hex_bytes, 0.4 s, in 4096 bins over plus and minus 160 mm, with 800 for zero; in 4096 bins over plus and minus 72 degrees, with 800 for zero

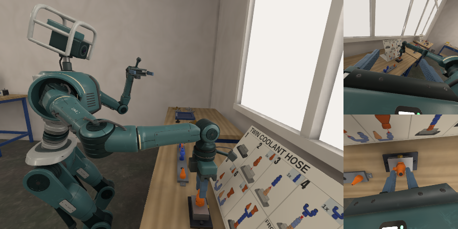R 109 366 453, -1 100 0, 12 0 -99, 27. L -177 -6 1035, 56 7 -83, -83 -4 -56, 110. Base. Camera 455, 1 24 97, 100 -3 0

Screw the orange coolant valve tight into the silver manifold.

8007FD7F77FF8002B5C1B800800800800800800000800800800
